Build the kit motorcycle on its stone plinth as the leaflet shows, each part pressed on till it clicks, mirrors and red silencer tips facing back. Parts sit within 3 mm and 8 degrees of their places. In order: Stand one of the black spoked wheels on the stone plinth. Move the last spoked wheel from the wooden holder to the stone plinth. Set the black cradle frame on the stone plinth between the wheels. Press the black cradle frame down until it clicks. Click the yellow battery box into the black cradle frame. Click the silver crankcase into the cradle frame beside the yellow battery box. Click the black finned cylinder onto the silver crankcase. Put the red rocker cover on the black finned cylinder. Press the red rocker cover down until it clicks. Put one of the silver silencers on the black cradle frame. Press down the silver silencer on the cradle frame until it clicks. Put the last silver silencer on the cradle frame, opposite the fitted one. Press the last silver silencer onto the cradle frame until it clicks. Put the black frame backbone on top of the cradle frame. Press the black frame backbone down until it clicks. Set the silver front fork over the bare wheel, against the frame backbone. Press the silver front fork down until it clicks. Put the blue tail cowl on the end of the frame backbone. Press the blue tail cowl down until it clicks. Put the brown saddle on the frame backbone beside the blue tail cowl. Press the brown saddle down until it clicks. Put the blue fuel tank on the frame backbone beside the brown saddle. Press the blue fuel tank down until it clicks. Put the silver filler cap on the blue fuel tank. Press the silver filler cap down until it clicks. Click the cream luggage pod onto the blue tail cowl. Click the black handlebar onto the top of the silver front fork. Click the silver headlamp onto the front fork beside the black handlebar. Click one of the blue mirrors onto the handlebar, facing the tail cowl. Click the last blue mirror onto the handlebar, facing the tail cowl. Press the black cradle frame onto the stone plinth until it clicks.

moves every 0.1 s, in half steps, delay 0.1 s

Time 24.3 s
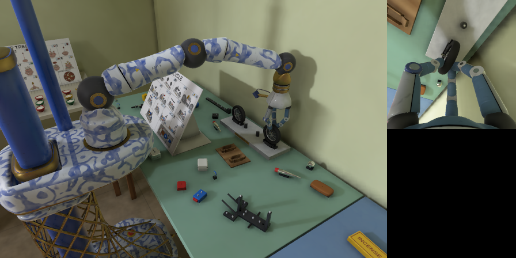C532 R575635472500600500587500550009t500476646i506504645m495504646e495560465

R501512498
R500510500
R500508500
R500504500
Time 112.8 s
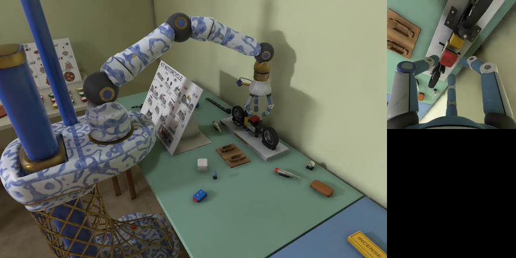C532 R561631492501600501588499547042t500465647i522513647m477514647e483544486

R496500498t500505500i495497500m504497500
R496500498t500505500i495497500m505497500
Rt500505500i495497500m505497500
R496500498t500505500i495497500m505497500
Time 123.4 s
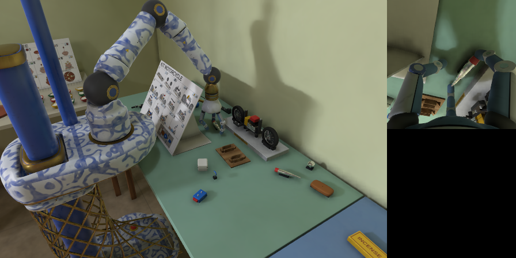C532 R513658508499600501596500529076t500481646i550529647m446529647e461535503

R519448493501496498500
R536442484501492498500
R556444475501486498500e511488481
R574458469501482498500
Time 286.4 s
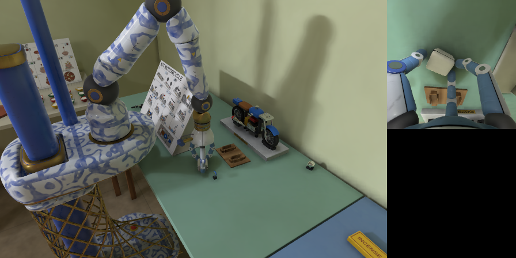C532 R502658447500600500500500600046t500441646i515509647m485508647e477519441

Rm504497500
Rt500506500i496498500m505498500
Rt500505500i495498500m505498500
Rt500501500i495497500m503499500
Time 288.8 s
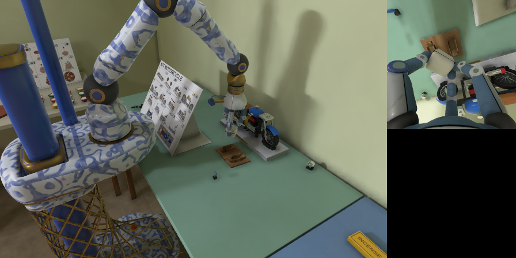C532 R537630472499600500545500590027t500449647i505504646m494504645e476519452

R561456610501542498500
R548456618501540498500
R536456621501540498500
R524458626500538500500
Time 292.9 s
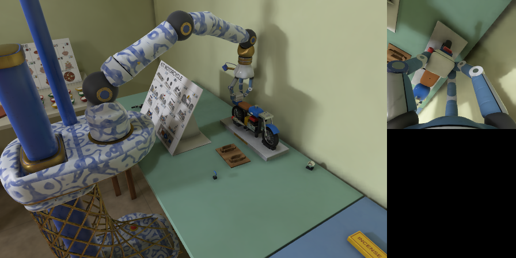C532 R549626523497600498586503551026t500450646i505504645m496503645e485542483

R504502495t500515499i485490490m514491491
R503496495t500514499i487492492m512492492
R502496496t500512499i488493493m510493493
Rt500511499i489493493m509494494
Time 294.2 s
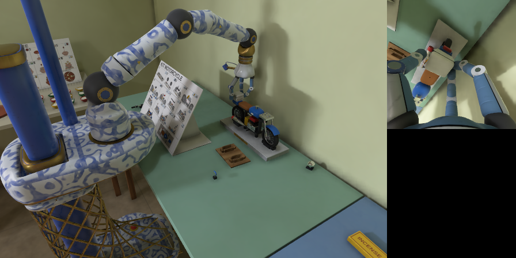C532 R549625523498600499586502551040t500438646i510506646m491505646e484540482

Rt500499501i502501500m498501500
Ri502501500m498501500
Ri502501500m497501500
Ri503501500m497501501
Rm497502501
Ri503501501m497502501
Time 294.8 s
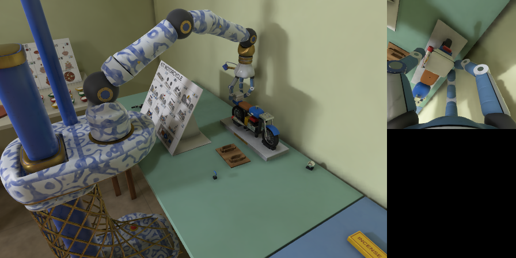C532 R549625523498600499586502551046t500436647i513508646m487507646e484540482

Rt500502499
R500494500
R500486500
R500470500
R496458505500498500500
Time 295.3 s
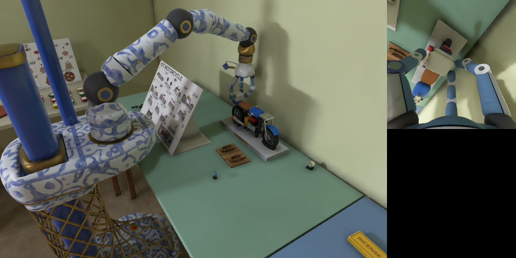C532 R549623523498600499586502551047t500439646i515508647m485508647e484539482

R486456520500494500500
R473462538500488500500
R457480564502482501500
R440496585502476501500
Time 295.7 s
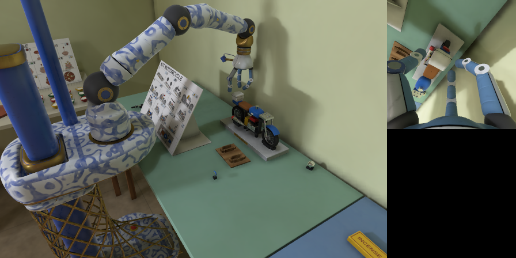C532 R545614528498600499583502556048t500439646i515508647m485508647e480536484

R431512600502472501500
R428520605500470500500
R428524605500470500500
R426526606503470499500
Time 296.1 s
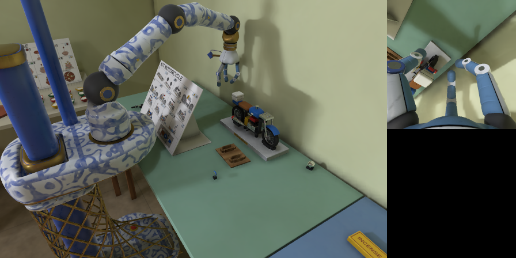C532 R533616546498600499571502570048t500439646i515508647m485508647e476538492

R421526602503470499500
R417524596502470501500
R411526591502468501500
R405526584503468499500
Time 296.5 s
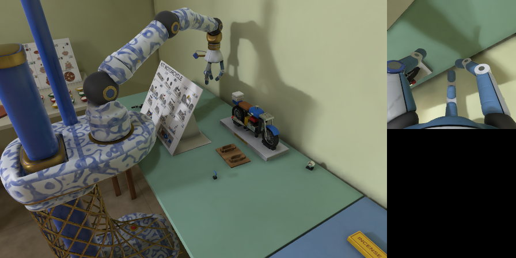C532 R514622570498600499552501585048t500439646i515508647m485508647e468547506

R396526575503468499500
R391528568502466501500
R388528560502466501500
R388528555503466499500
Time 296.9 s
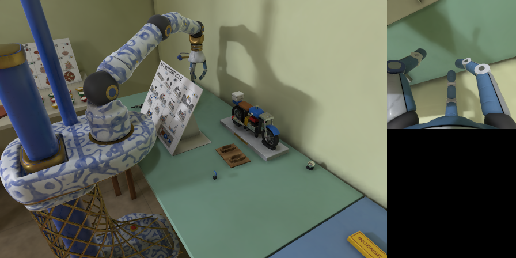C532 R492628585499600500530500596048t500439646i515508647m485508647e459549513

R383528551501464498500
R381530546500464500500
R381530537502464501500
R382530524502462501500e460500514
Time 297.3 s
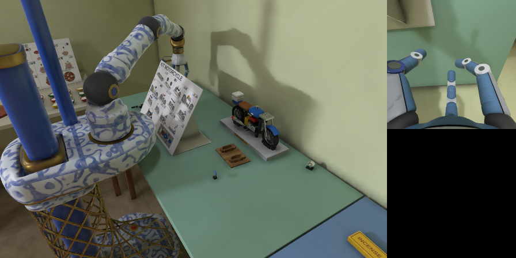C532 R467635595499600500504500600048t500439646i515508647m485508647e448551519

R385530501502462501500
R389530479500462500500
R395528451500464500500
R402526432500468500500
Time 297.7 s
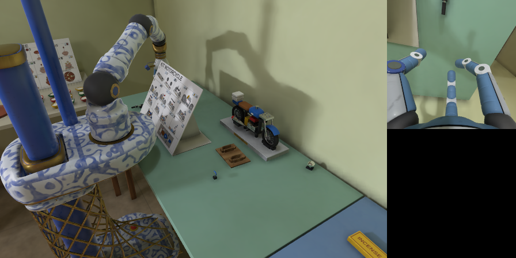C532 R443641594500600501476499597048t500439646i515508647m485508647e441544519

R409526422502470501500
R415526422500472500500
R431526435499478502500
R450524452497484501500
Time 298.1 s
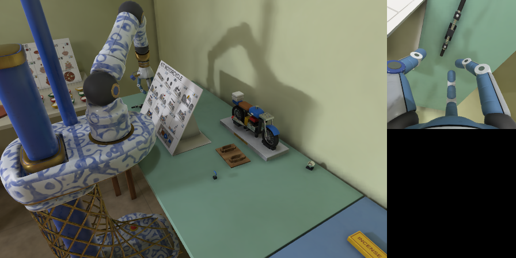C532 R426647580500600502458498591048t500439646i515508647m485508647e436535515

R471518473
R485514489499496502500
R495508496
hold
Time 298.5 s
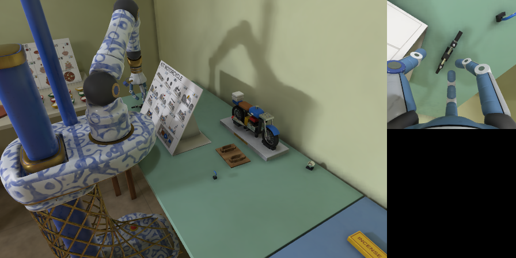C532 R419651574500600501452499587048t500439646i515508647m485508647e433534514

hold
Rt500515501
Rt500516501
Rt500515501
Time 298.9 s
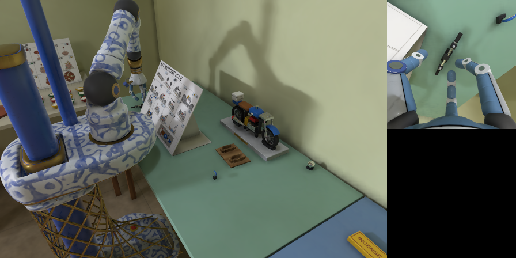C532 R419651574499600501451499587040t500449647i515508647m485508647e434534514

Rt500513500
Rt500512500
Rt500512500
Rt500511500
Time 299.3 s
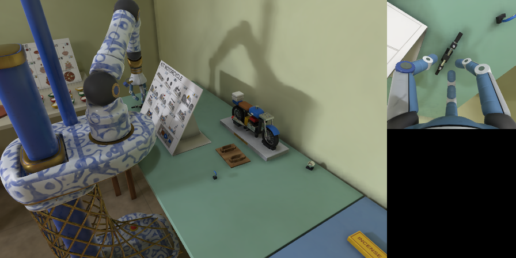C532 R419651574499600501451499587032t500462647i515508647m485508647e434534514

hold
Rt500504499
hold
hold
R502508496499500497500
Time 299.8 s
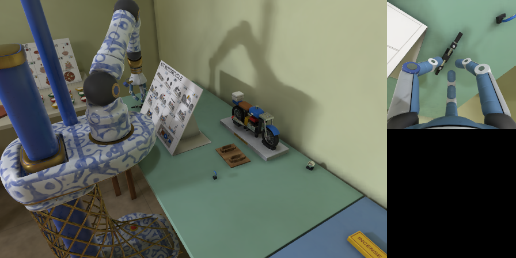C532 R419651574499600501451499587026t500471647i515508647m485508647e434534514

R503518495
R503532495498500499500
R502540496
R501534498
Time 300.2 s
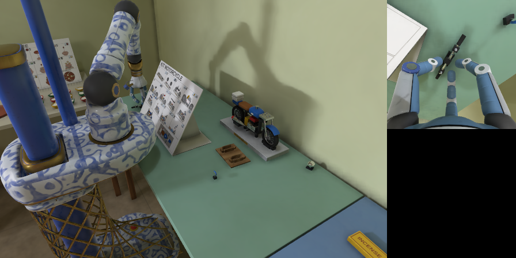C532 R419657573500600500451500587026t500471646i515508647m485508647e433537517

R500520500
hold
hold
hold
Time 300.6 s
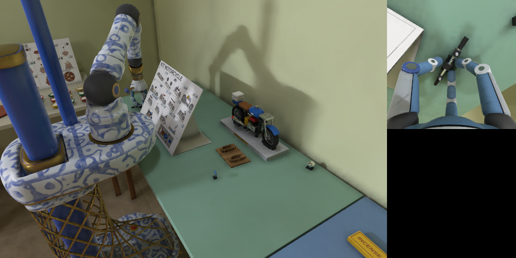C532 R419660573500600500451500587026t500471646i515508647m485508647e433539518

Rt500505500i495497500m505497500
hold
Rt500505500i494497499
Rt500505500i494497499m505497499
Rt500502500i495497500m505497500
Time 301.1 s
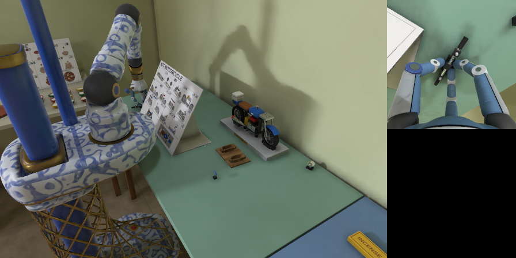C532 R419660573500600500451500587015t500476647i510506647m490506647e433539518

Rt500499500i495497500
Ri495497499m505497499
Rt500505498i494496496m505497496
Rt500513495i488493491m512493491
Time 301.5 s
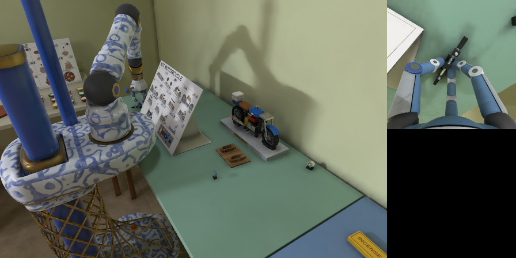C532 R419660573500600500451500587011t500475647i507504647m493504647e433539517

Rt500519492i481489485m518490486
Rt500518492i481488485m519489486
hold
hold
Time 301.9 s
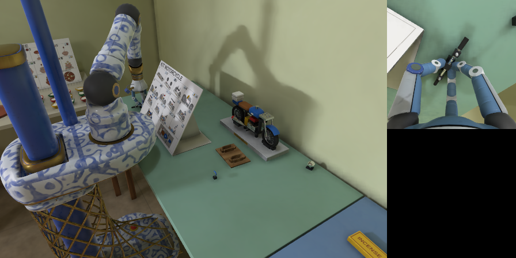C532 R419660573500600500451500587007t500478646i505504646m494504646e433539518

R500494500
R500484500
R501468498
R499450497
R500430500
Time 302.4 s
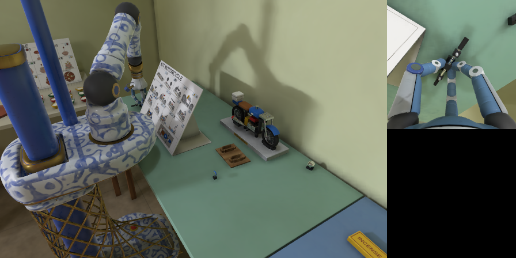C532 R420656573500600500451500587007t500478646i505504646m494504646e433537516

R498416504
R498408504
R499406502500500500500
R499406502
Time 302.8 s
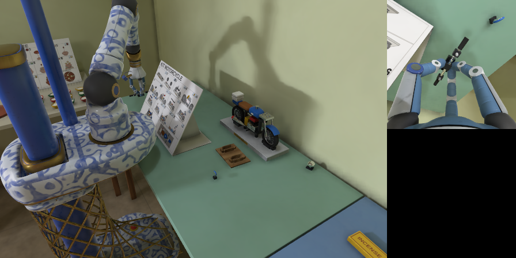C532 R419637573500600501451499587007t500478646i505504646m494504646e433525507

R502408501
R504410497
R508416488
R518424475
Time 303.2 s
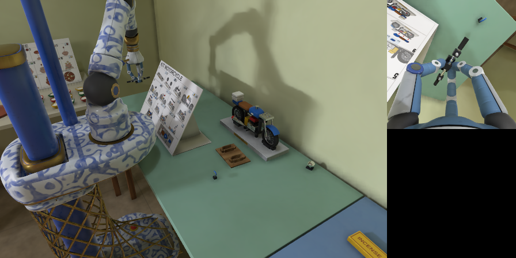C532 R420618572500600501451499587007t500478646i505504646m494504646e433517499

R529434463
R539446450
R546454440
R552462436
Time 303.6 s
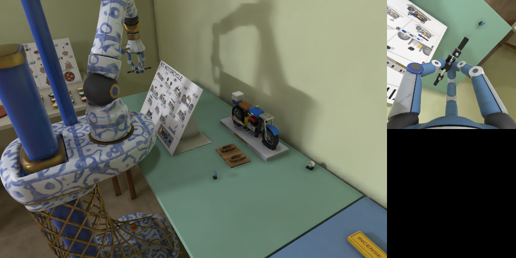C532 R426605564500600501451499587007t500478646i505504646m494504646e434509487

R555466435
R557470434
R557470434
R559470435
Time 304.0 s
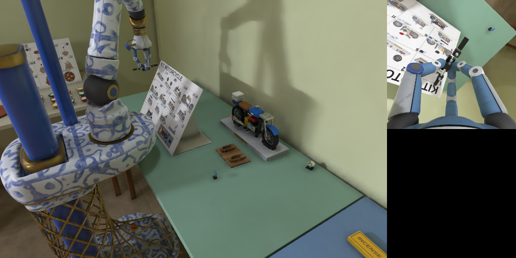C532 R438598550500600501451499587007t500478646i505504646m494504646e433503473

R562470439498502499500
R563468441
R563466441
R563466441
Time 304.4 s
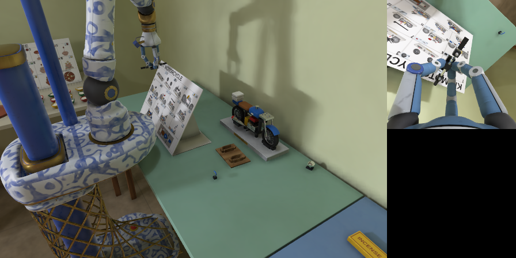C532 R451591538500600501452499588007t500478646i505504646m494504646e430499462

R562470443
R566476445
R568482446
R572490445
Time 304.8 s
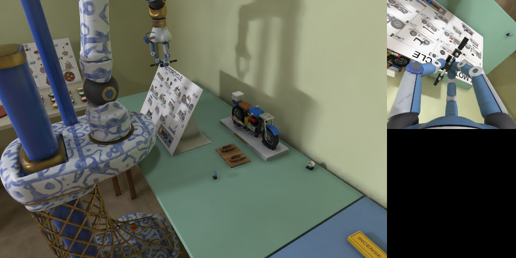C532 R464586526500600501452499588007t500478646i505504646m494504646e428498456

R575498445496502498500
R576500447
R577500450
R577500450
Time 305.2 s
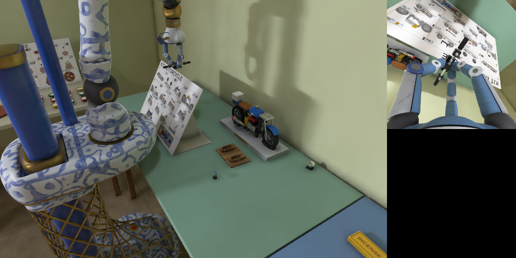C532 R480585515500600500452500588007t500478646i505504646m494504646e430498455

R578500451
R579502453
R580506458
R576514461
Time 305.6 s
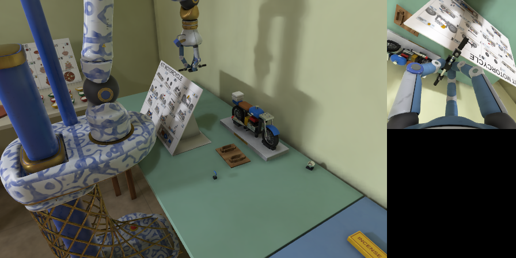C532 R497585505500600500452500588007t500478646i505504646m494504646e437499456

R575524462
R572536465
R570546469499502497500
R566554472
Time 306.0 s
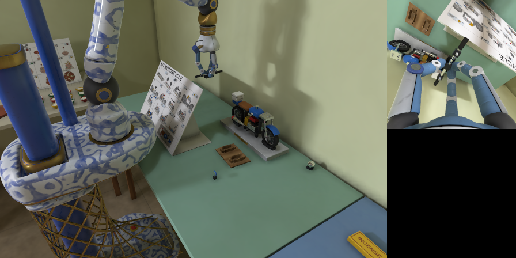C532 R510590498500600500452500588007t500478646i505504646m494504646e444501458

R565558475
R565560475
R564560477
R566560478
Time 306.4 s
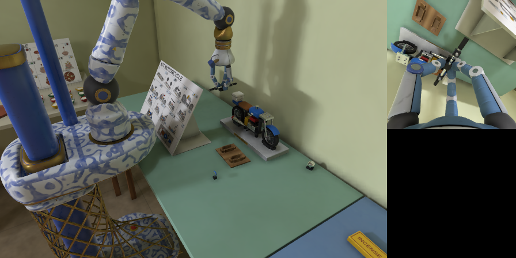C532 R524602492500600499453501588007t500478646i505504646m494504646e457507460

R566558478
R569552480
R567542481
R544524487
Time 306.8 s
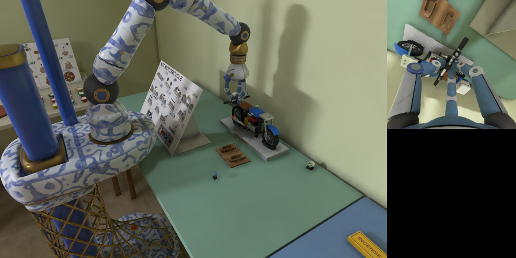C532 R540615487501600499453501588007t500478646i505504646m494504646e473518462

hold
hold
hold
R535504492
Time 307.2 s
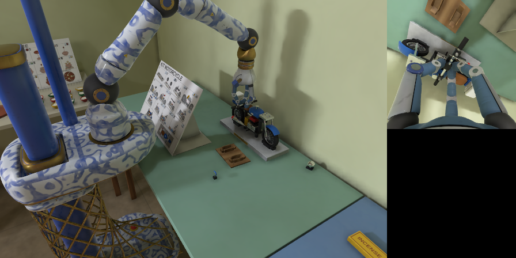C532 R544617486501600500453501588007t500478646i505504646m494504646e474519462

R568506483
R582508481500502500500
R574506484
R555506486
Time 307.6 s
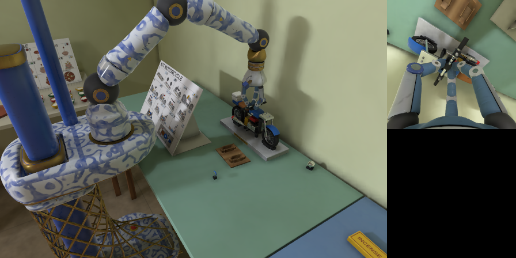C532 R557618483501600499454501589007t500478646i505504646m494504646e484529461

R538508489
R521510497
R509508500
hold
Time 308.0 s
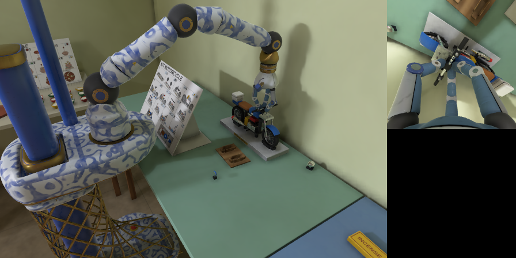C532 R564619481501600500454501589007t500479646i505504646m494504646e488534461

hold
hold
R500504500
R500508500
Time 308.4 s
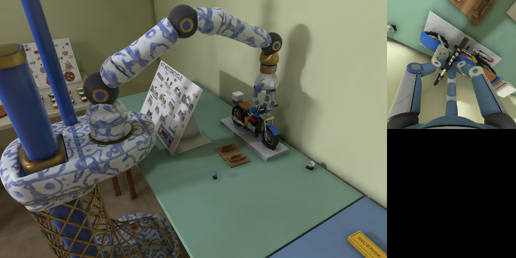C532 R564620481502600500454501589007t500479646i505504646m494504646e488534461

R500508500
R500506500
R500506500
R500508500
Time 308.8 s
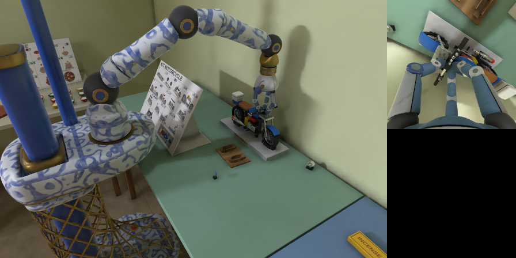C532 R564622481501600500454501589007t500479646i505504646m494504646e489535461

R500508500
R500506500
hold
hold
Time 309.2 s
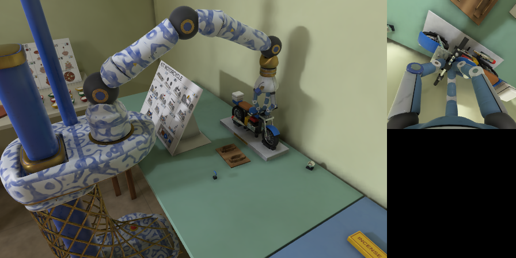C532 R564623481502600500454501589007t500479646i505504646m494504646e489535461

R500504500t500519492i478487483m521487484
Rt500523488i474484477m526485478
R500506500t500524487i473484476m526484477
R499506502
R497510501t500524488
R496514503
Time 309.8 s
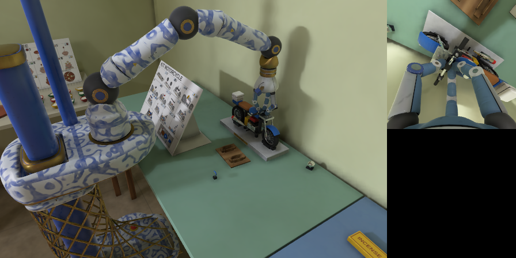C532 R564623481502600500454501589006t500479646i505504646m495504645e489535461

R497518505
R497522505
R497526505499498502500
R497530505
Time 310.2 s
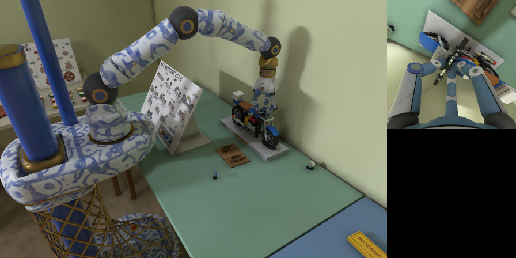C532 R564624481503600499454502589006t500479646i505504645m495503645e489535461

R497530507
R497530507501500503500
hold
hold
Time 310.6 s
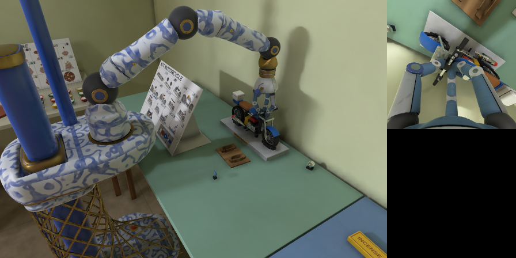C532 R564624481503600498454503589007t500478646i505503645m495503645e489535462

R497520505t500520491i479487483m521488484
R498512504t500517493i482489487m517490488
R499504502t500514494i485491490m514491490
R498496504t500512495i487492491m512493492
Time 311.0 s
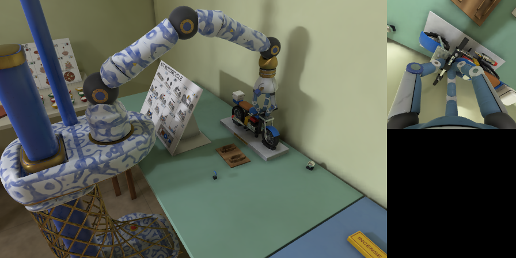C532 R564624481502600498453503588007t500478646i505504645m495503645e489535461

Rt500511496i489493493m511494493
Rt500510497i490493494m510494494
Rt500509497i491494494m509495495
R500502500i491494494
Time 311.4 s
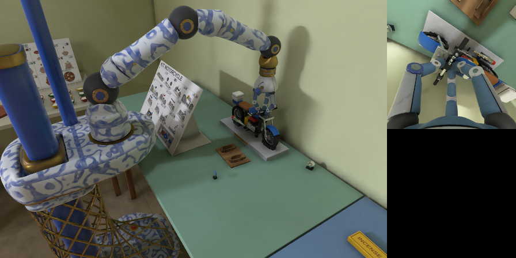C532 R564623481502600499453502588008t500478646i505504646m494504646e489535461

Rt500508497i492494495m508495495
R500500500
R500498500
R500496500i492494495
Rt500507497m507495496
R500496500
